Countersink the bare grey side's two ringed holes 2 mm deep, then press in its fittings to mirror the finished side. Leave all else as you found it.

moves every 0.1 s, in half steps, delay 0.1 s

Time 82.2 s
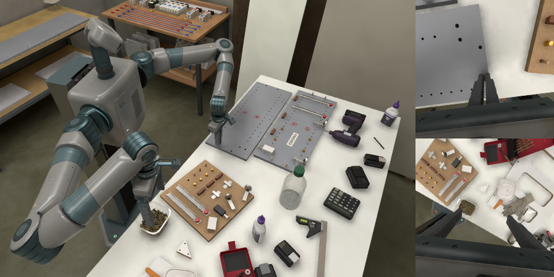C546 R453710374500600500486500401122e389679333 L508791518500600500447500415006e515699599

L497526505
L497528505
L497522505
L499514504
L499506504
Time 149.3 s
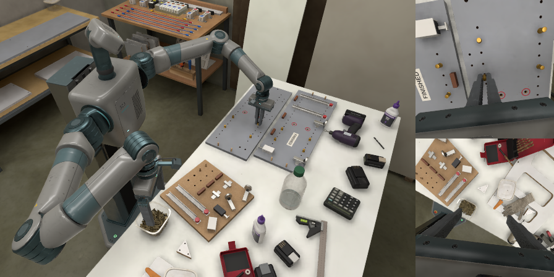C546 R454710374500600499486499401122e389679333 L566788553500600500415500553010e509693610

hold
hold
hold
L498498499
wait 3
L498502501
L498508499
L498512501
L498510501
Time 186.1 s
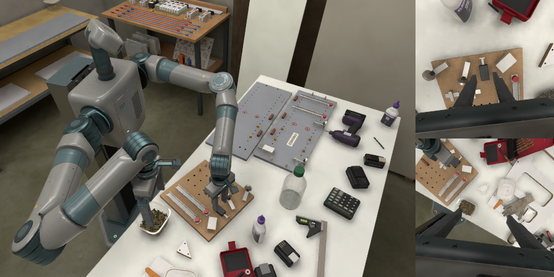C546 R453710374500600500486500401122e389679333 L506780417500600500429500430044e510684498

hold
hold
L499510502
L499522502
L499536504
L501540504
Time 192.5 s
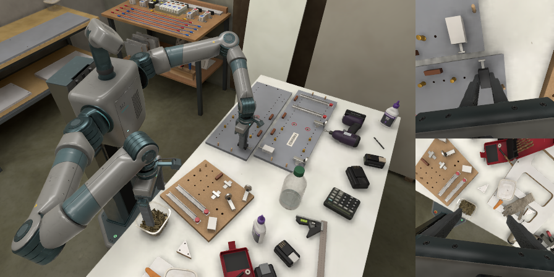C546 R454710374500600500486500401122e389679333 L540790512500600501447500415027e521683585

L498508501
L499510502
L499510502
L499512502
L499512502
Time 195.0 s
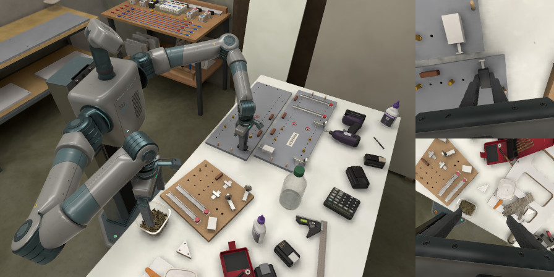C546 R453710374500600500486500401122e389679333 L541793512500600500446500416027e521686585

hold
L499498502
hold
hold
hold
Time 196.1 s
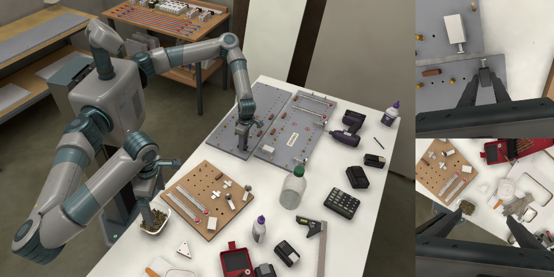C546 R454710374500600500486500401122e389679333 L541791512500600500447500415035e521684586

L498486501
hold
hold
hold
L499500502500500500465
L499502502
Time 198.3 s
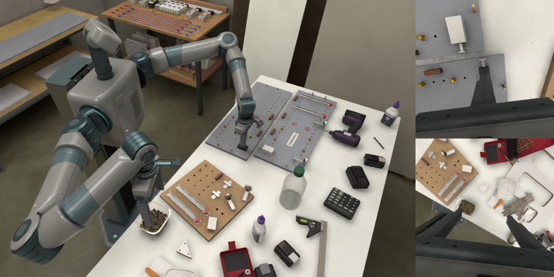C546 R453710374500600500486500401122e390679333 L540790513500600500447501415000e521684585

L495486505e497484505
L491456498
L490430492
L489434491
hold
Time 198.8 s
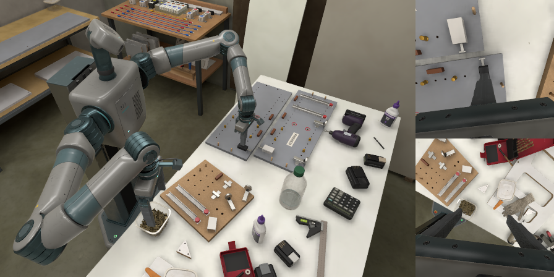C546 R454710374500600500486500401122e389679333 L540783512500600500446500416000e520679587

L496488501
hold
hold
hold
L490462486499504498528
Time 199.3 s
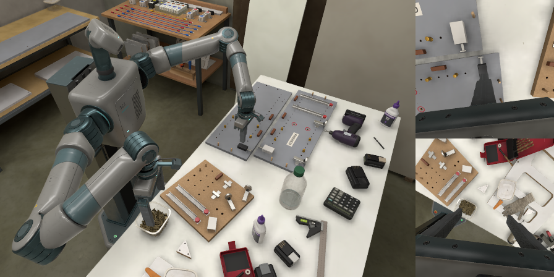C546 R454710374500600500486500401122e389679333 L539780511500600500447500415000e520678587

L483426469
L473400447498508501500e501446466
L466402435500508500500e503442451
L458420420500508500500e507450436
L450442408500508500500e511464420
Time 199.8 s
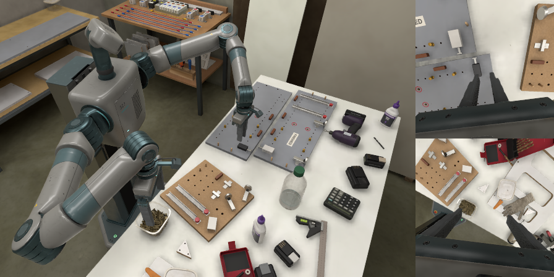C546 R453710374500600499486499401122e389679333 L536767504500600500443500418028e519670583

L444466395501508502500e515478403
L440482386501510502500e515486388
L439494382500508500500e513494378
L436498379498508501500e508498376
L436500379498508501500e501500375
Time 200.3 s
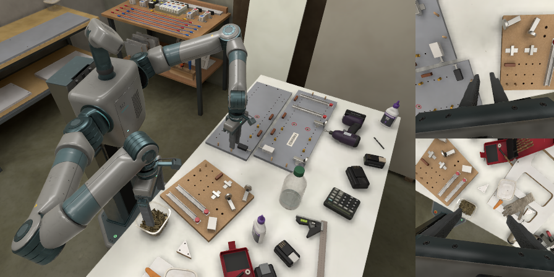C546 R454710374500600499486499401122e389679333 L523759479500600501438501422028e522664557

L436500379498508501500
L437508382498510501500
L440520388498510501500
L446542401498508501500
L453560411498508499500e486544396
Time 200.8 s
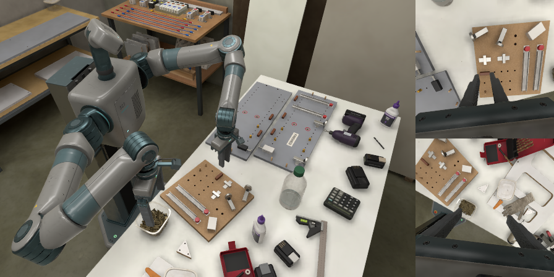C546 R453710374500600500486499401122e389679333 L512760456500600501433500425028e521665536

L462576428498508499500e486550411
L470580444
L480572464500504500500
L486556479
L491534490
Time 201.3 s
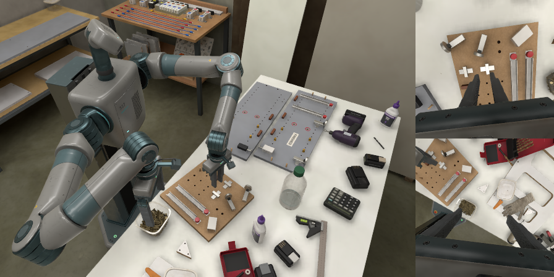C546 R453710374500600500486500401122e389679333 L504775440500600501430500429028e519675518

L495514497498502499500
hold
hold
hold
L501512502
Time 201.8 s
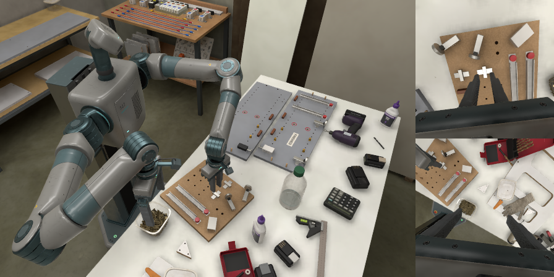C546 R453710374500600500486500401122e389679333 L503780439500600500429500429028e518679516

L501524502
L499538502
L499542502
L499542502
L499540502
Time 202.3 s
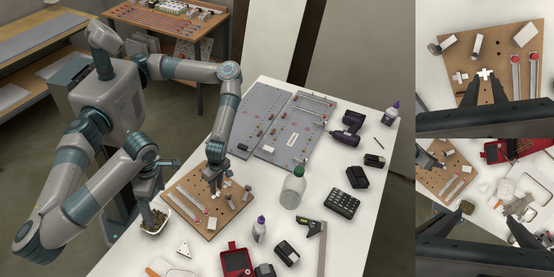C546 R453710374500600500486500401122e389679333 L503785439500600500429500429028e519683515

L499532502
L499526502e498516492
L499514502
hold
hold
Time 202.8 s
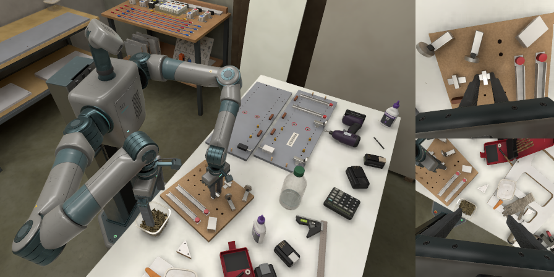C546 R454710374500600500486500401122e389679333 L503792439500600500429500429028e518687514

hold
L499498502500500500472
hold
hold
hold
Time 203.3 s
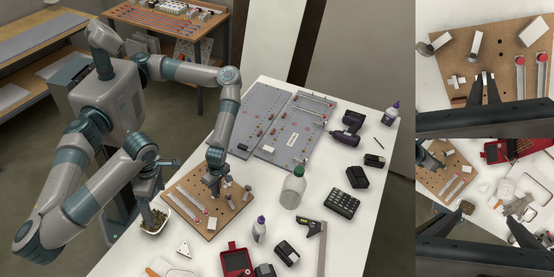C546 R453710374500600500486500401122e389679333 L503792439500600500429500429011e518687514

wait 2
L499492502
L499484502
L499472502
L499460504
L499442513500498500500
L500426523
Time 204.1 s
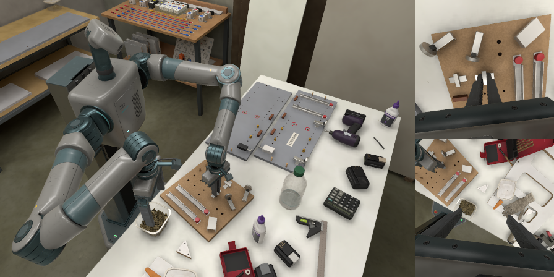C546 R453710374500600500486500401122e389679333 L503789439500600500429500429011e519684514

L501410535500496500500e507440540
L500398548501496502500e505428550
L503398564500494500500
L502404574501494502500
L504422590500494500500
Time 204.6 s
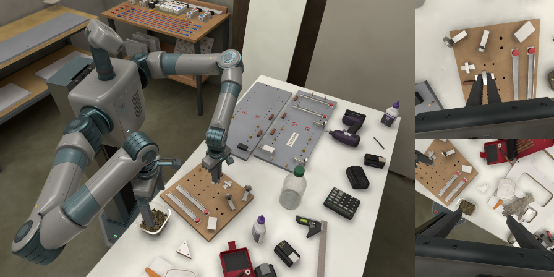C546 R453710374500600500486500401122e389679333 L504768448501600500431500427011e520668528

L504442605502492501500
L505466619e507468610
L506482627501492502500
L505494633
L504498636500492500500
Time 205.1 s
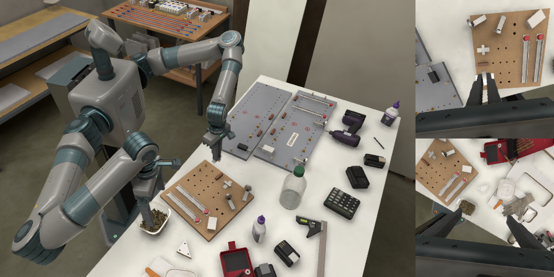C546 R454710374500600500486500401122e389679333 L505759468500600500435500424011e521662546

L504498638502492499500e490494631
L506498637502492499500e482494633
L504498638502494501500
L504500636502494501500
L505506633502494499500
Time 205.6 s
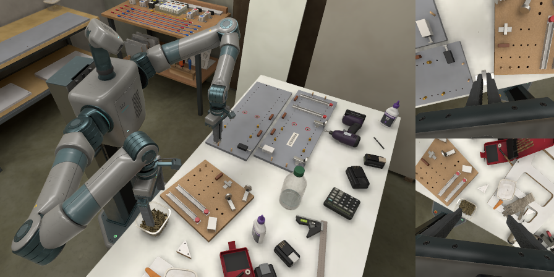C546 R453710374500600500486500401122e389679333 L506759496500600499439500421011e519661575

L506514627502494499500
L505534617502492499500e461530614
L504554605500492500500
L503578588500492500500
L502594574e480578563
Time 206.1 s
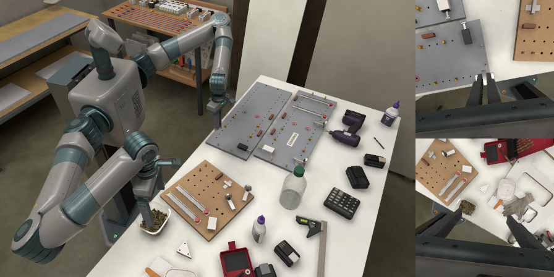C546 R453710374500600500486500401122e389679333 L508764522500600500443500418011e511667602

L502600562502494499500e486586549
L501594549
L500576537
L498556523499498498500
L499532513
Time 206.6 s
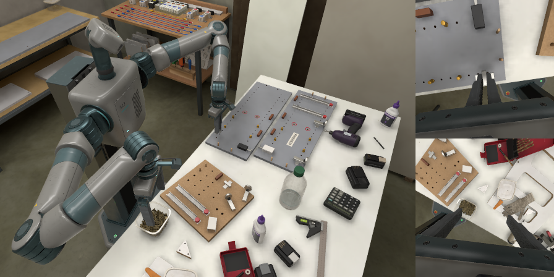C546 R454710374500600500486499401122e389679333 L508785536500600500446500416011e507684614

L500514506500498500500
hold
hold
hold
hold
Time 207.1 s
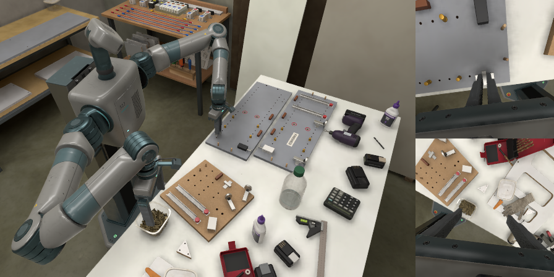C546 R454710374500600499486499401122e389679333 L509788537500600500447500415011e507685614

hold
L498498499
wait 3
L498504501
L498510501
L498514501
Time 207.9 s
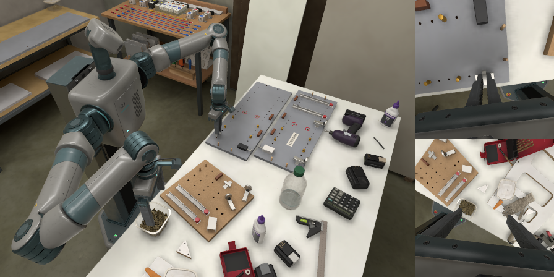C546 R454710374500600499486499401122e389679333 L508788536500600500447500415011e507685613

L498512501
L498510501
L499508502
L499510502
L499510502
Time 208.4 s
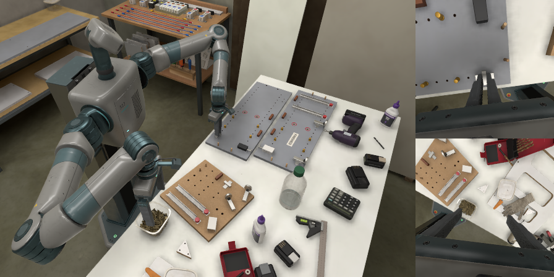C546 R454710374500600499486499401122e389679333 L508791536500600500447500415011e507687613

L498512501
L498510501
L498508501
hold
hold
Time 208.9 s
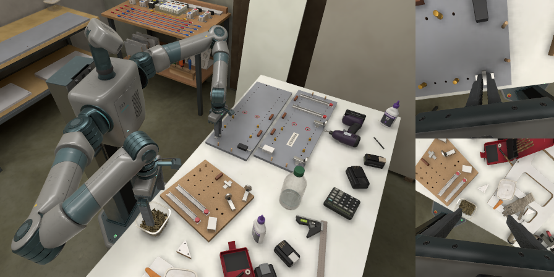C546 R453710374500600499486499401122e389679333 L508793536500600500447500415011e508688613

L499508502
L499512502
L497518503
L497522503e501522498
L497526503e501530502
L497530503e497534505
L495536505
L495538505
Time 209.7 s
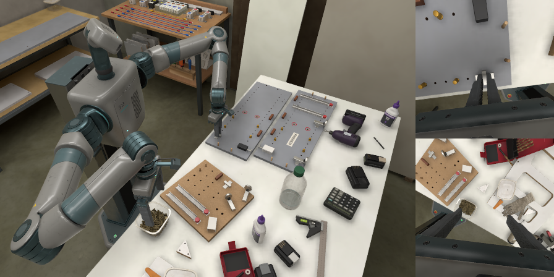C546 R453710374500600500486500401122e389679333 L508793536501600500447501415011e507690613

L495540505
hold
hold
L497530503
L497520503
L496514501
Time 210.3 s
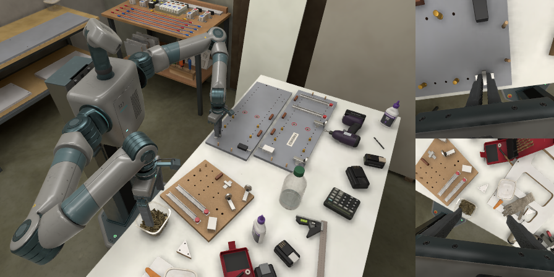C546 R453710374500600500486500401122e389679333 L508793536501600501447501415011e507691614

L496508501
L498502501
L498498501
L498496501
L498494501
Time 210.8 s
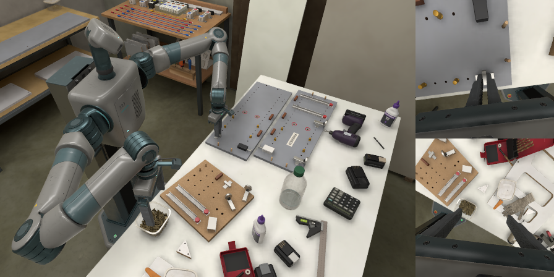C546 R454710374500600500486499401122e389679333 L508793536500600500447501415011e507691614

hold
hold
L498494501500500500517
hold
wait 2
L498500501
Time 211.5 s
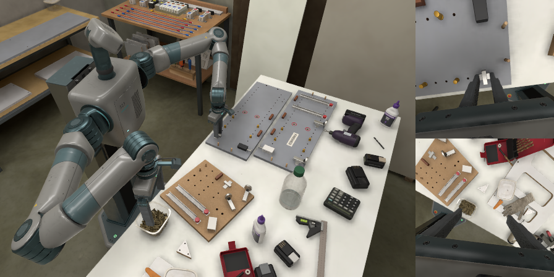C546 R454710374500600499486499401122e389679333 L508792536500600500447501415028e507691614

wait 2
L498494501
L498486501
L499472498
L498458494
L500438485500502500500
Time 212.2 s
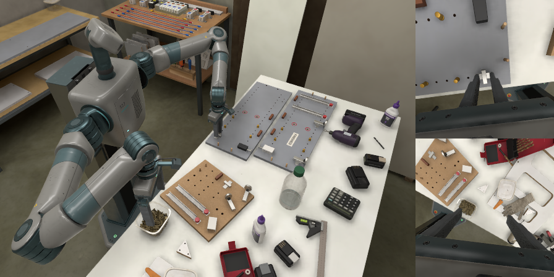C546 R454710374500600499486499401122e389679333 L508789536500600500447500415028e507689614

L501420475500504500500
L504402460498506501500e512442474
L503394449500506500500
L505396434500508500500
L506408424501508502500
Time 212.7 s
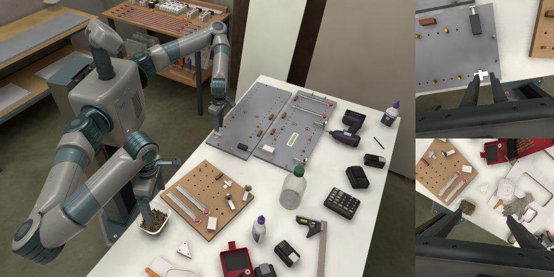C546 R454710374500600499486499401122e389679333 L509773530501600500445500417028e508680611

L508430407501508502500
L508452394500508500500e545460392
L509474381500508500500e548474373
L511488373500508500500e546484365
L512496368498508501500e539494363
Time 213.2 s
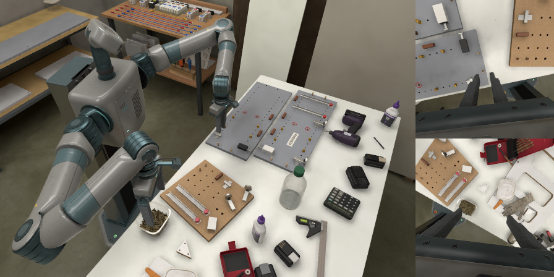C546 R454710374500600499486499401122e389679333 L511759510500600500440500420028e516670592

L511498366498508501500
L512500368498508499500
L512500368498508499500
L511510375498508499500
L511522381498508499500e506520378
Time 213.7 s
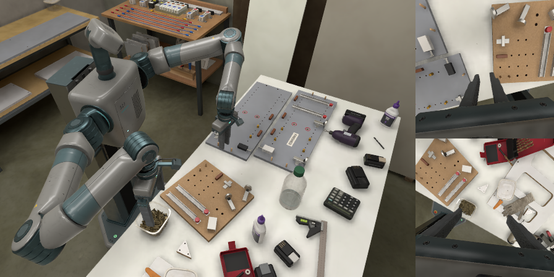C546 R454710374500600499486499401122e389679333 L514759481500600501435500424028e523670563

L510544394498508499500
L510562406498508499500
L508576423498508499500
L507580442
L504572462499504498500
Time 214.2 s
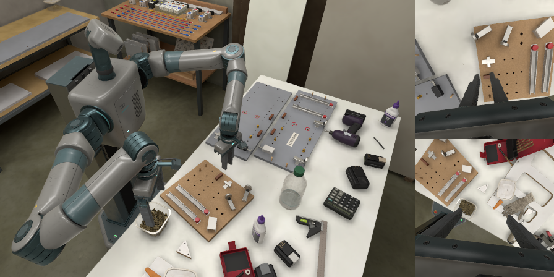C546 R453710374500600500486499401122e389679333 L517770457500600500430500428028e524680537

L502556479
L499532490
L499514496
hold
hold
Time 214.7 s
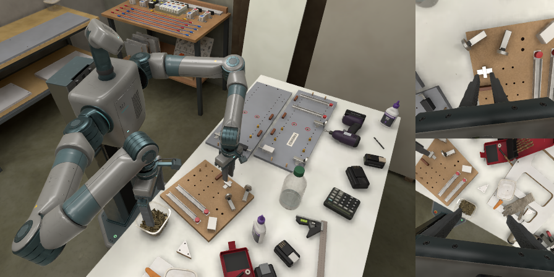C546 R453710374500600500486500401122e389679333 L517780453500600501430500429028e524685533

hold
hold
hold
L499498504
L500498506
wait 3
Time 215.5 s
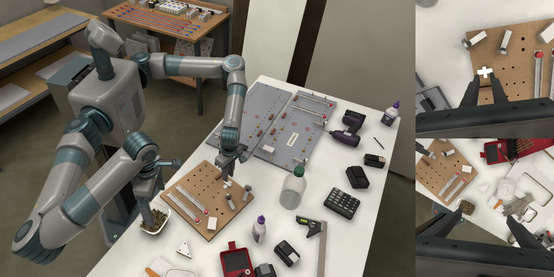C546 R453710374500600500486500401122e389679333 L517780453500600500430500429028e524685533

hold
L499510502
L499522502e499516490
L499536502e499524490
L498542501e499526488
L498544501e499532490
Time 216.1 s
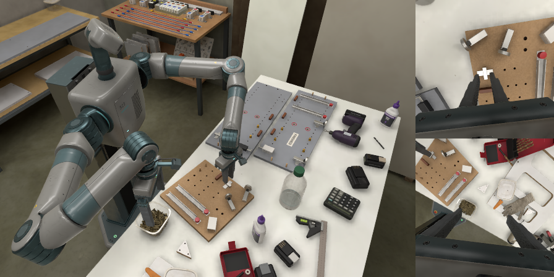C546 R453710374500600500486500401122e389679333 L517784453500600500430501429028e524687533

L498540501498502501500e500530494
L499532502e500522494
L499526502e499520496
L499514502
hold
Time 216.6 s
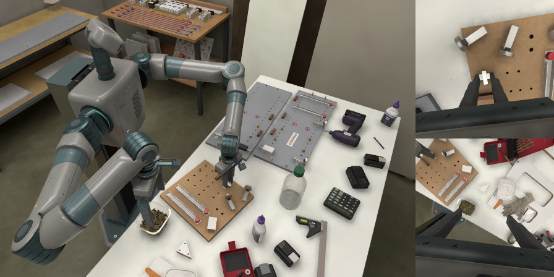C546 R453710374500600500486500401122e389679333 L517792453500600500429500430028e524692532

hold
hold
L499498502500500500472
hold
hold
hold
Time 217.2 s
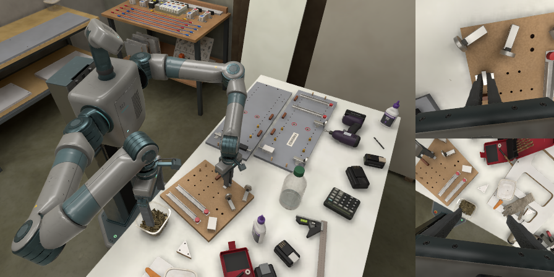C546 R453710374500600500486500401122e389679333 L517792453500600500429500430011e524692532

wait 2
L499492502
L499484502
L499472504
L500460508
L504452524500498500500
L508448544
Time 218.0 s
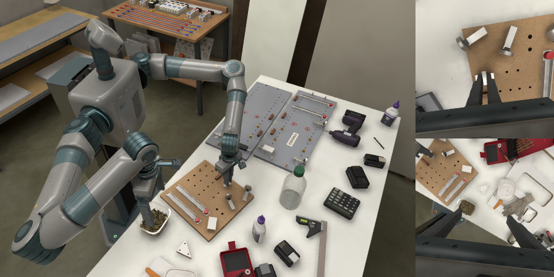C546 R453710374500600500486500401122e389679333 L517789453500600500429500430011e524690533

L514454573500496500500e508464566
L520464596500496500500
L524478618500494500500
L527488629
L529496637501494502500e495492626
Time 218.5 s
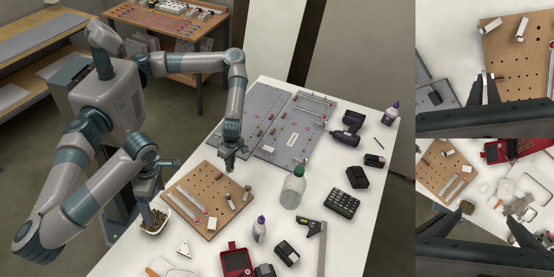C546 R453710374500600500486500401122e389679333 L521780468500600499431500428011e526683549

L530498639502494501500
L528498640502494499500
L527498638502494499500
L527498638500494500500e468498627
L529498637500494500500e461496625
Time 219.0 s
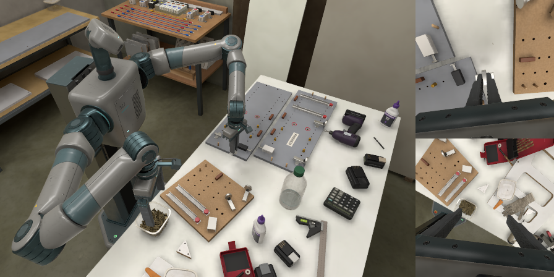C546 R453710374500600500486500401122e389679333 L527780497500600500434500425011e523682577

L530498639500494500500e454498622
L530500639502494499500e452504613
L527498638502494499500e446508612
L527498638502494499500e443506603
L527498638500494500500e437506602
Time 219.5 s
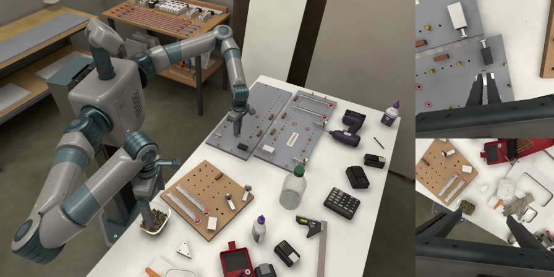C546 R454710374500600500486500401122e389679333 L534780526500600500437500422011e513682603

L529498637500494500500e435508595
L529500637500494500500e434510586
L529500637502494499500
L529498637502494499500
L529498637502494499500
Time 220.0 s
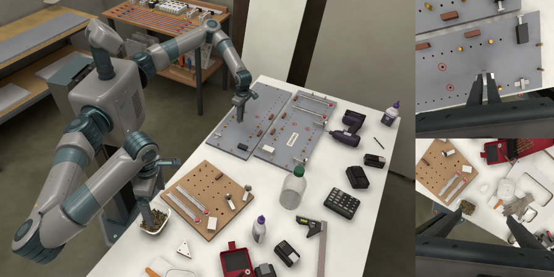C546 R454710374500600500486500401122e389679333 L540780555500600499441499419011e498684624

L529498637502494499500
L529500637502494499500e443512551
L527504636502494499500e448508543
L526510632502494499500e456508535
L523520616
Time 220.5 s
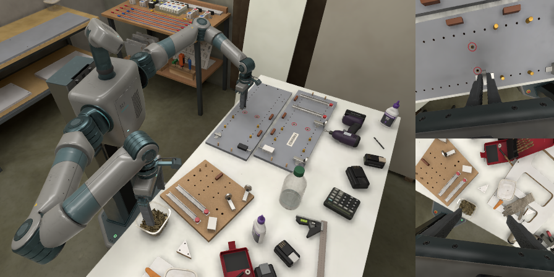C546 R454710374500600499486499401122e389679333 L547780584500600500444500417011e485687637

L520528596500496500500
L515534569
L508534545
L502522524501498498500
hold
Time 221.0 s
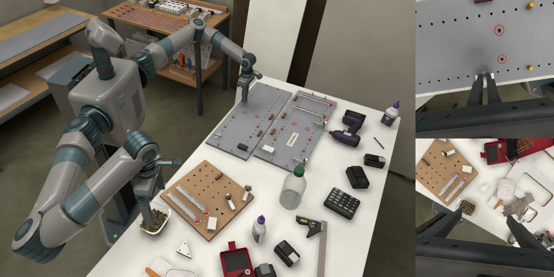C546 R454710374500600499486499401122e389679333 L551786603499600499446499416011e480690641

hold
hold
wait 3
L499498496
hold
hold
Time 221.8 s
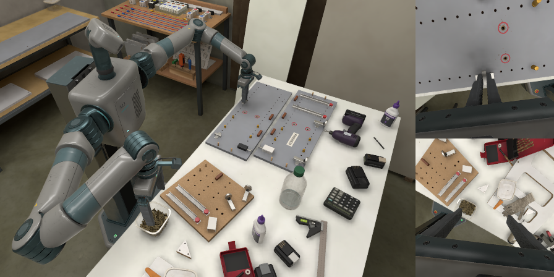C546 R454710374500600499486499401122e389679333 L551788604500600500447500415011e480690641

hold
L498498499
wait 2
L498502499
L498508499
L498510501
L498510501
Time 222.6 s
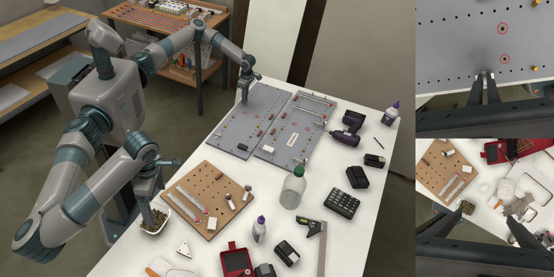C546 R454710374500600499486499401122e389679333 L551789604500600500447500415011e480690641

L498508501
L498508501
L498508501
L498510501
L498510499
